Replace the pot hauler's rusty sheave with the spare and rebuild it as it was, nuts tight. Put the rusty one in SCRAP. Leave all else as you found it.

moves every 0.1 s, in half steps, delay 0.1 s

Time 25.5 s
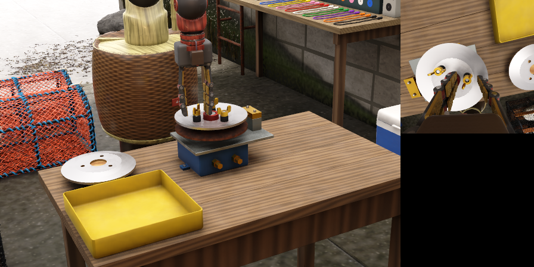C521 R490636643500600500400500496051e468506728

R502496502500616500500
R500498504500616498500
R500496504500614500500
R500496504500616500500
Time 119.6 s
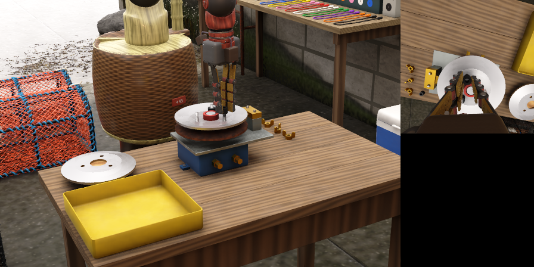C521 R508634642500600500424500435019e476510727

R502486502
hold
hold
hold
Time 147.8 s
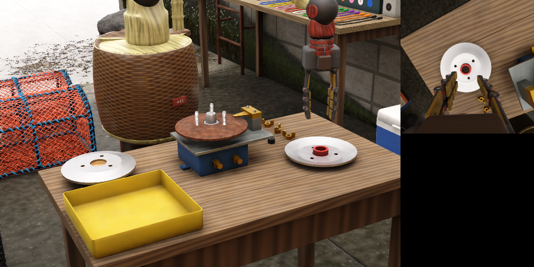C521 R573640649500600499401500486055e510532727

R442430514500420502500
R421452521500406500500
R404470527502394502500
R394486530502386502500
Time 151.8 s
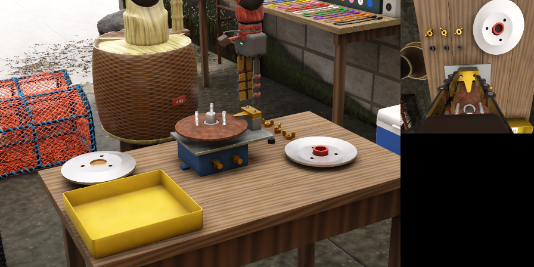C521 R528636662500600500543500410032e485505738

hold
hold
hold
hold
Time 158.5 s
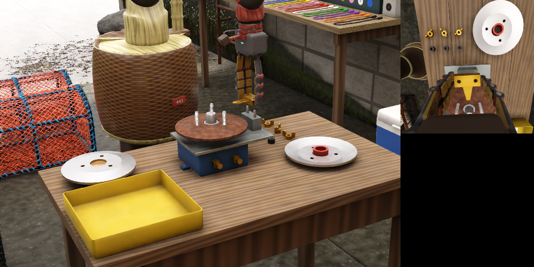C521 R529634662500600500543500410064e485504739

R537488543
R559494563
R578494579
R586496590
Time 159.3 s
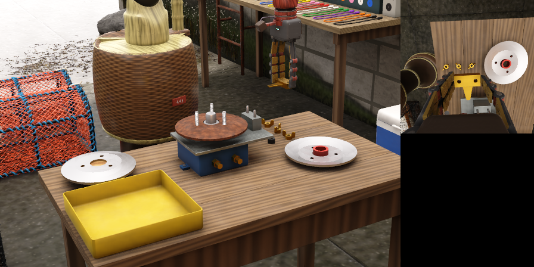C521 R561633693500600499543499410064e499501754

R576518579
R559536563
R545554547
R527580529
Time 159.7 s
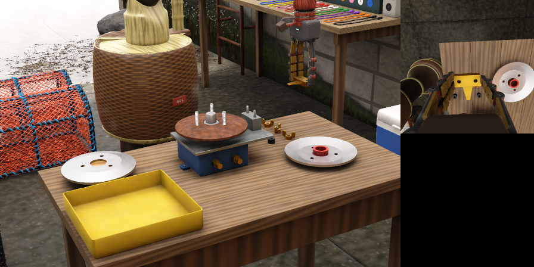C521 R575641707500600500543500410064e508506758

R514600516
R503610506
R498604500
R494582499
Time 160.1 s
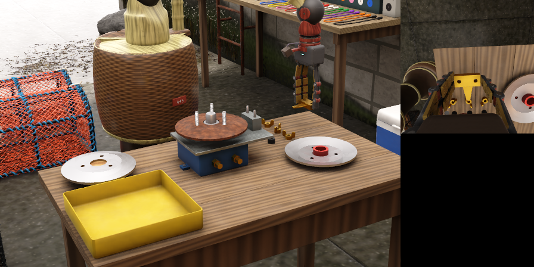C521 R578663710500600500543500410064e517519754

R496556498
R496534498
R496522500500500500514
R496508500
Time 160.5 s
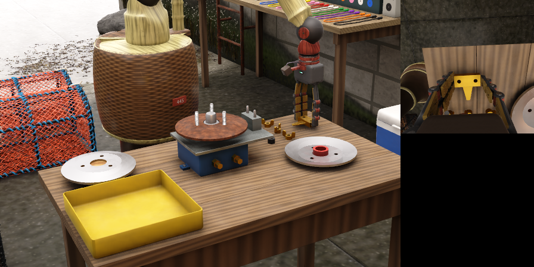C521 R577674710500600500543500410064e520525752

hold
hold
hold
hold
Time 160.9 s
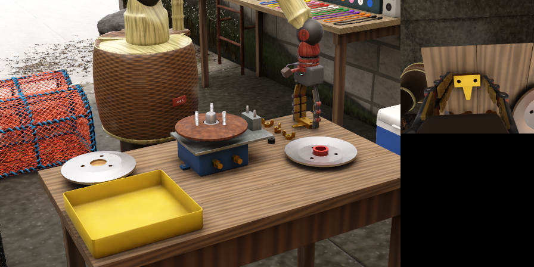C521 R577674709500600500543500410078e520525752

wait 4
R496498500
hold
hold
hold
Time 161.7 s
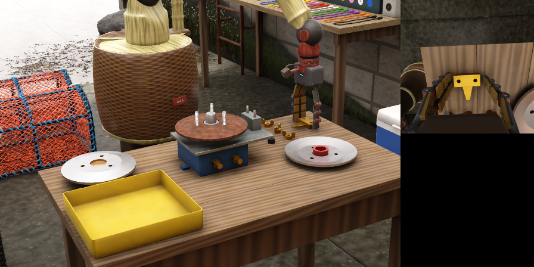C521 R577674709500600500543500410078e520525751

R496480500
R494460499498500498460
R486436498493500491460
R470424497490502485460
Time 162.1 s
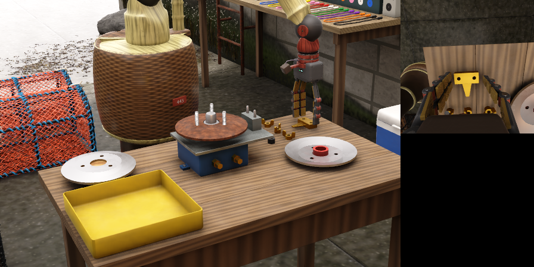C521 R576667709502600498543497410078e516520754

R449414488482502478500
R428414482477504471460
R420432479473504471460
R422454479475506473460
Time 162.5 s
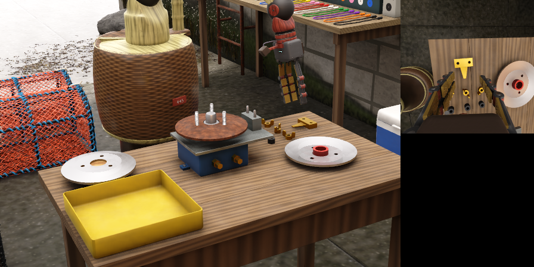C521 R563650706522596481538474411054e497502762

R428468482477506475464
R426472479473506475500
R416478476469508474500
R407484471467510474500
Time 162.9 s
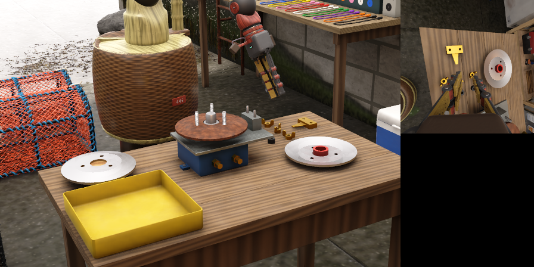C521 R548645702538585462527451417019e484496767

R397488466461514473500
R387496463451520470500
R383504463445528472500
R389510465444536476500
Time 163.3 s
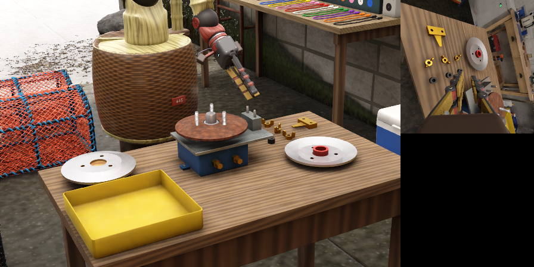C521 R525644695546558433504423436018e477503764

R399514466448544482500
R407516467449548488500
R415518470449552492500
R421522473450554498500
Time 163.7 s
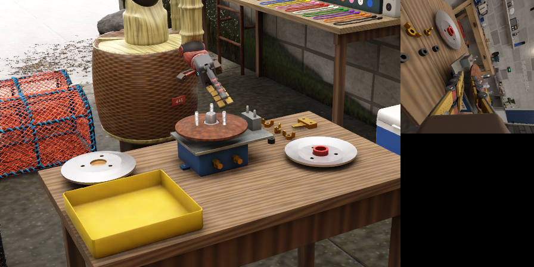C521 R506647688524524406480406471018e487526757

R428522476453552503500
R440520479459548503500
R452518480465542504500
R462516482471534507500
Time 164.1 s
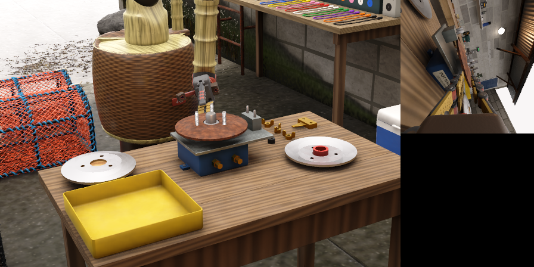C521 R493651683491495401479402507018e498550754

R470514480479524506500
R476510481490516503500
R486502484
hold
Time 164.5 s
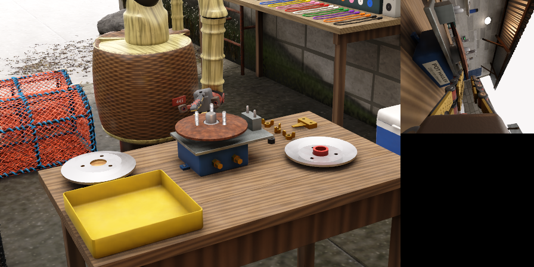C521 R488654679479484404484403519018e500560750

hold
R498500500
hold
R497498494
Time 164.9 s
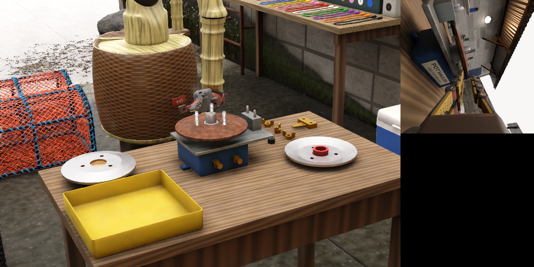C521 R488654679479485403484403519018e500560750

R494494483
R491490471
R490490463
R489490458
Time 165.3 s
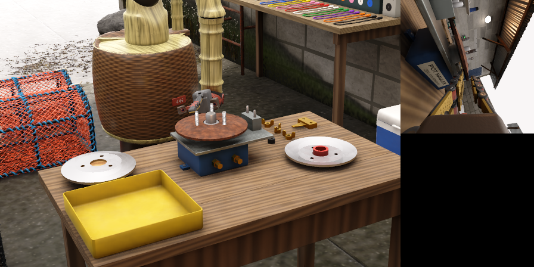C521 R487653673479485403484403519018e497559747

R489490458
R490490463
R491492471
R492494481
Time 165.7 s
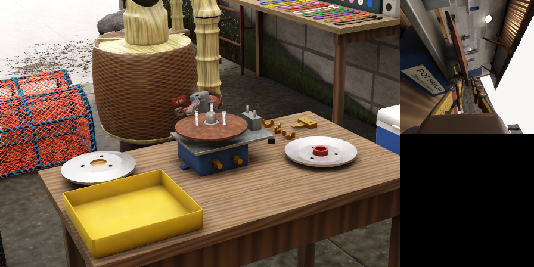C521 R485652666479485403484403519018e493558742

R497494492500500500500
hold
hold
R498494496498500500482
Re493504511
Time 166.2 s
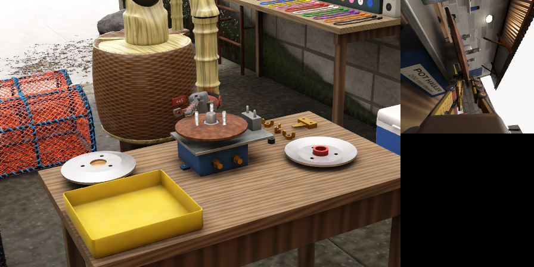C521 R485652665479485403484403518018e493558742

hold
hold
hold
hold
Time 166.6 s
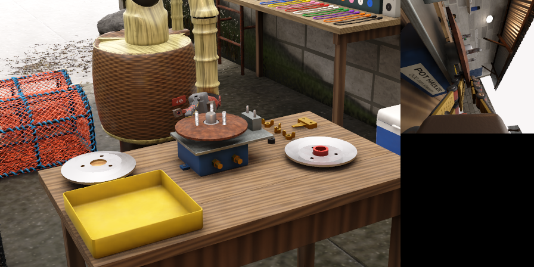C521 R485652665479485403485403518008e492558742

R500496498
hold
hold
hold
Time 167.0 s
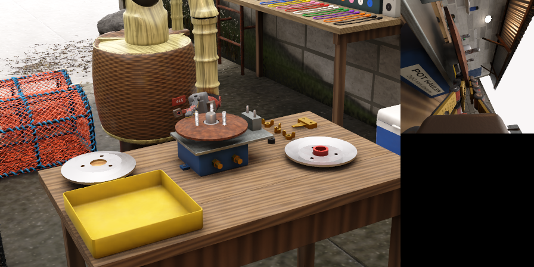C521 R485652665479484404484403519006e492558742

R502496498495500493500
R502494496489500489500
R504490496489500489500
R505482494489500489500
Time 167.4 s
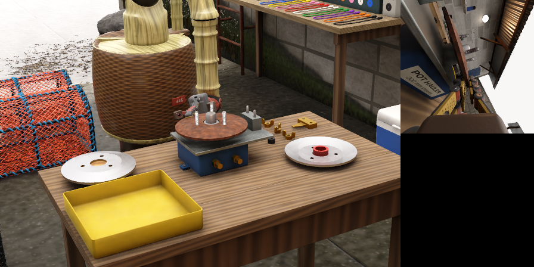C521 R485652665478482404481404522006e493560742

R505474494e499500506
R503466494e495494509
R503466494e497498506
Re500506498
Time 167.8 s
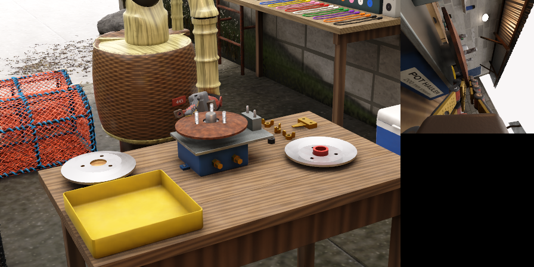C521 R485650665478482404480404522006e491558744

hold
hold
R505486494
R505490493493500495500
hold
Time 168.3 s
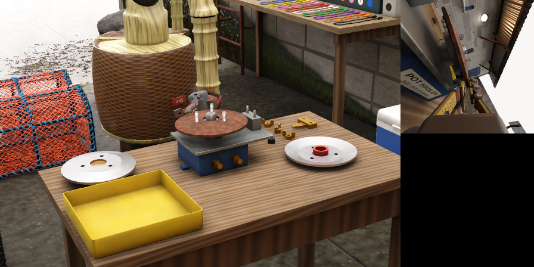C521 R485650665478482404480405523006e492558744

hold
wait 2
R507488493
hold
hold
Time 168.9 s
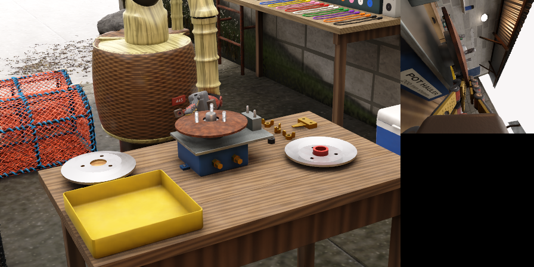C521 R485650665477482404481405523006e492559744

hold
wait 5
R503484494
R500480496
R500474498
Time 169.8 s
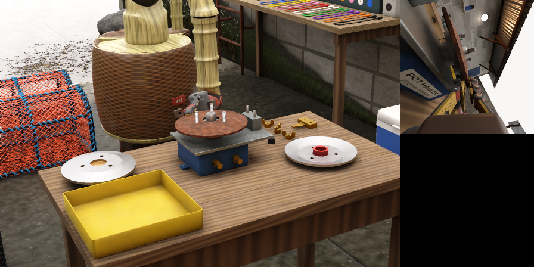C521 R485650665478483404481404522006e491558744

R500468498
R500468498
hold
hold
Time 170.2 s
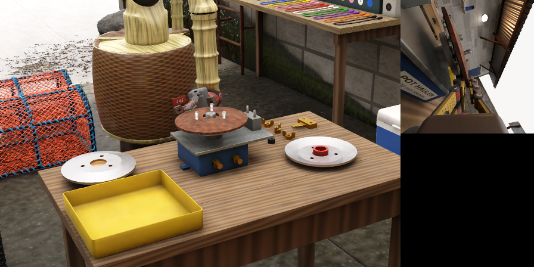C521 R485647664478482404480405522006e491555744

hold
R500478500
R500466500
R500456500
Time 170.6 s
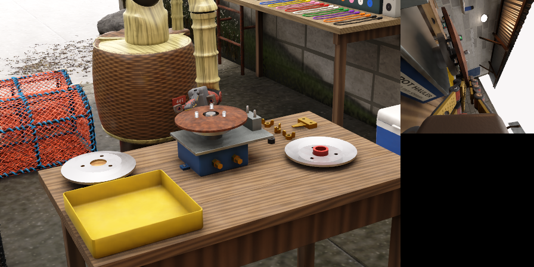C521 R485645664478482404481404522006e490553745

R498450498
R493454489493500495500
R488462479493498495500
R478472467496494498500
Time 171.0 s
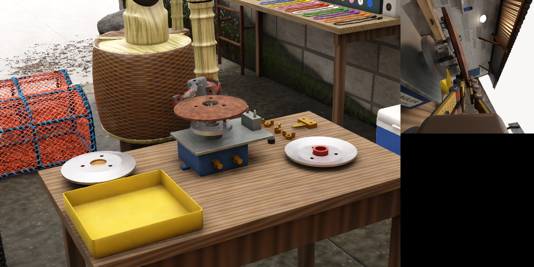C521 R484637662479482404480404522006e488546745

R469474454500490502500
R457474437502486504500
R449472422502482504500
R444472411504480504500
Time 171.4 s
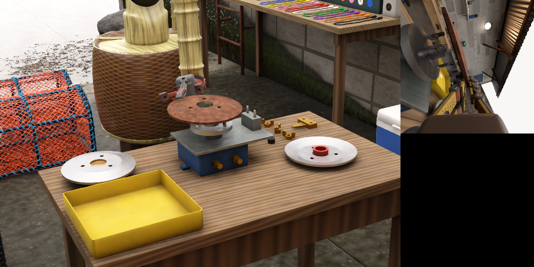C521 R477634650492487401484402514006e473540739

R440476407504480504500
R442478405503482506500
R445480403503482506500
R447482403503480506500
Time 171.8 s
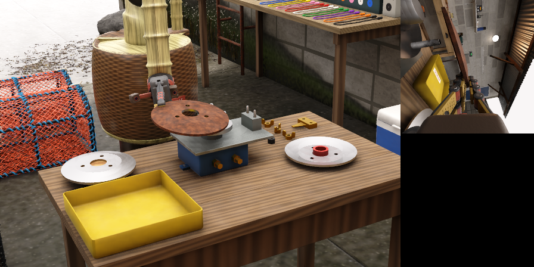C521 R465631629510494401491401505006e455536732

R445482403501480506500
R445484403501480508500
R447486401501480508500
R449490402501480506500
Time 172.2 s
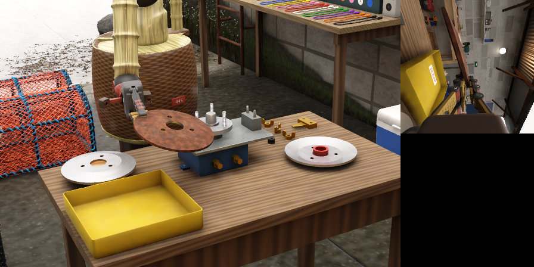C521 R454631609528501404501400499006e440537726

R449492402501482506500
R451496402501482508500
R453500404499480508500
R454506408499480508500
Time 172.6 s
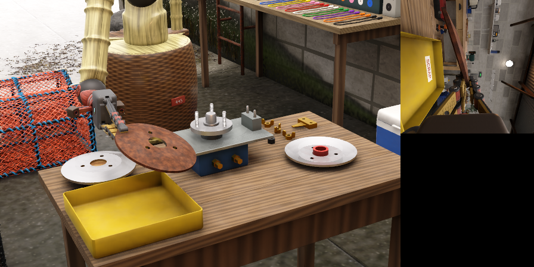C521 R443633588543508410512401497006e428545716

R459512415499482506500
R471514432500486504500
R483516452498490502500
R493514475496494498500
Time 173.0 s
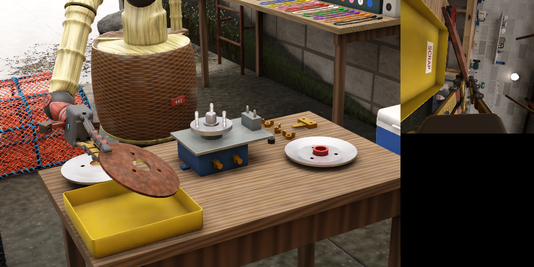C521 R436639572553514417521402497006e421558708

R497510490
R500500498499500494500
hold
R500486502
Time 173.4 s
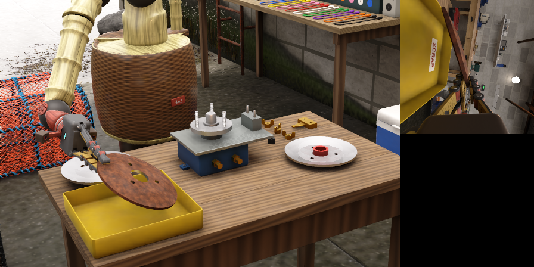C521 R436641571554514417523403498006e421562707

R500492504497502490500
hold
hold
R502488504
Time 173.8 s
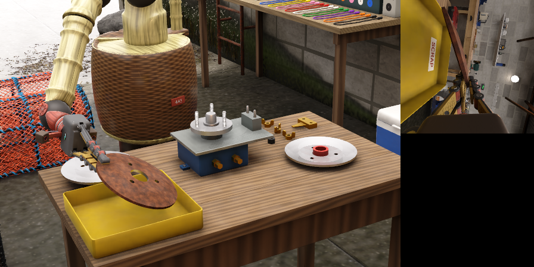C521 R436642570554513417522402499006e421563706

R502488504499500490500
R502496504
R504508502
R508526503
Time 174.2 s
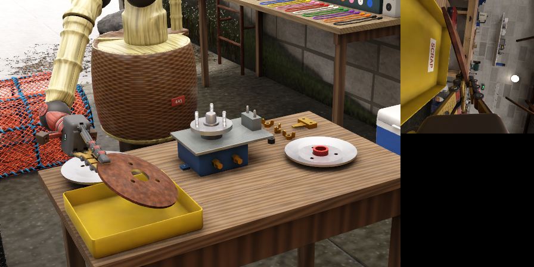C521 R436643570554513417520402498006e421565706

R512538503
R514540504
R509532505
R506520505
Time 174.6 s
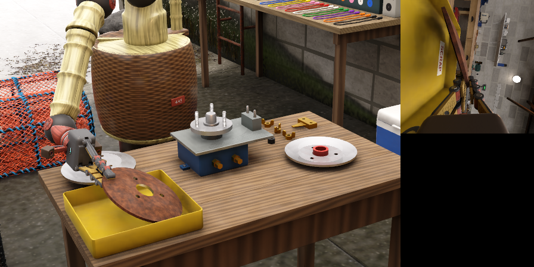C521 R439653570554513417521402498006e422573705

R502512504
R502508504500500498520
R500502504500500498500
R502500504
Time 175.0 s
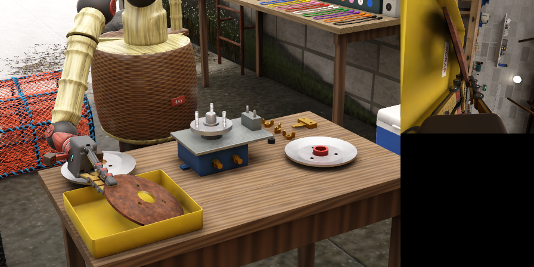C521 R439656570554513417521402499006e422575704

hold
hold
hold
hold
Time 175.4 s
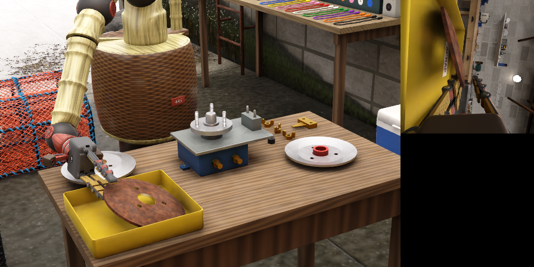C521 R438656570554512417519402498027e422576704

hold
R500500504500496504500
R496506504503492512500
R492510503504488519500
R490508503506486521500
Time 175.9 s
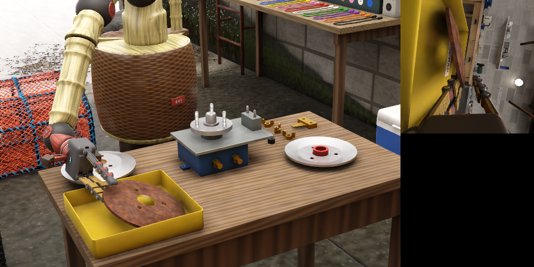C521 R438658570557517420526404498028e420577703

R486512502505486525500
R482516502507488527500
R483518504507488529500
R486516502507488529500
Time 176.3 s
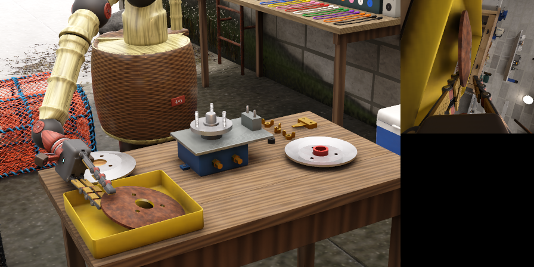C521 R435663570560532427544410497028e418577702

R486514502509488527500
R484510500509488527500
R484506500509488527500
R486506502511490529500
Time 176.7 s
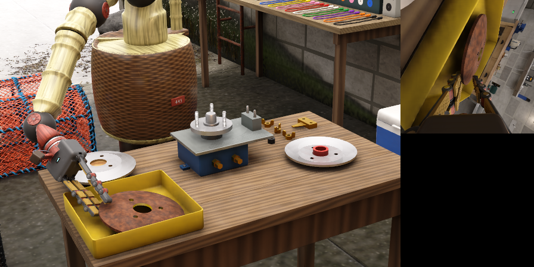C521 R431668569559549436561421496027e417576700

R486500502509492525500
R485496504506494517500
R483496506503498508500
R483492504
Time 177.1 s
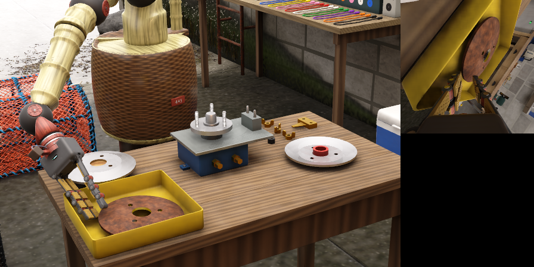C521 R428669569554560441571430495027e417574699

R489494507500500500500
hold
hold
hold
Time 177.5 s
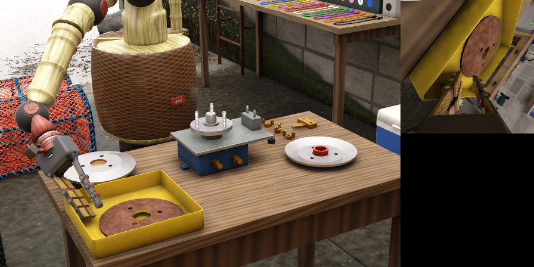C521 R427668569554560441571430495027e416575699

hold
R500496504
R500492504
R499478508
R498460514
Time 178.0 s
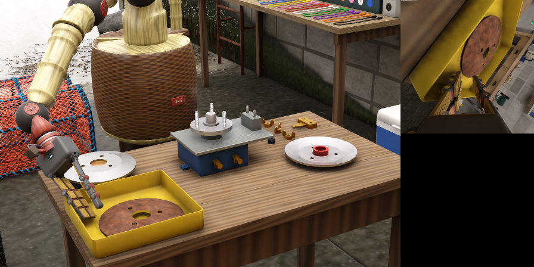C521 R427668569554560441571430495027e416573699

R495436528498502500500
R493424545498504498500
R488424569495510493500
R486432587493516489500
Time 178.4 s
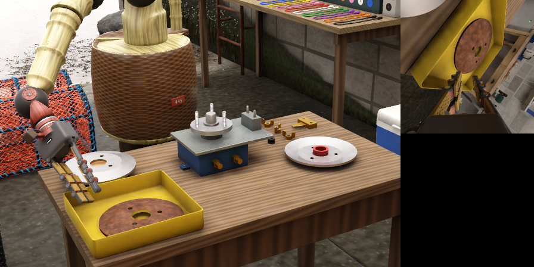C521 R425656576553558439571429494027e416554705

R485444599491522487500
R484454605490524485500
R483468613490526483500
R482476623488528481500
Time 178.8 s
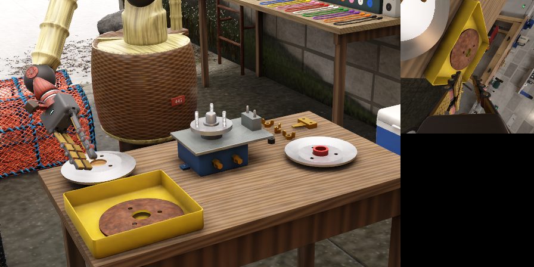C521 R422645596547549426562422488027e416535720

R481484635484534478500
R478496642483538476500
R478506642481542476500
R476520638479544473500
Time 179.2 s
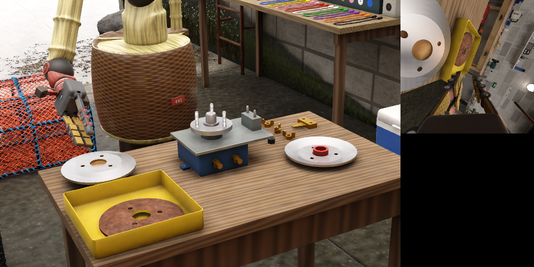C521 R418643624531533411545412483027e418529737

R477534634477548471500
R476548624475552469500
R477560610475552469500
R483564583479546473500
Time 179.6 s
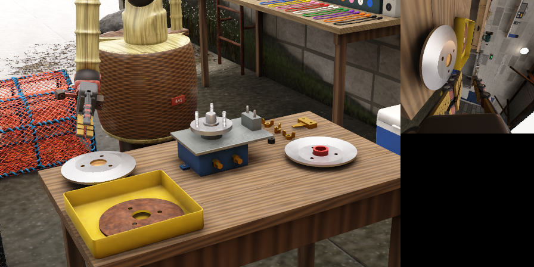C521 R413651651502515401521403486027e421541740

R485562557484536480500
R490554531489522487500
R494546513493512493500
R496538500496506498500
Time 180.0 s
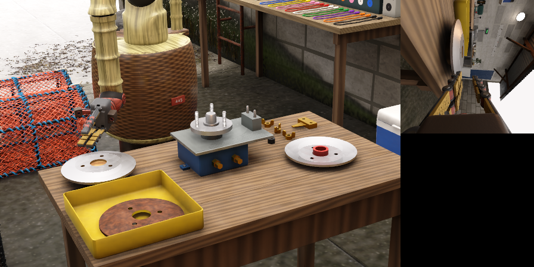C521 R411664661482506402506400493027e425556735

R499532494
R498518496
hold
hold
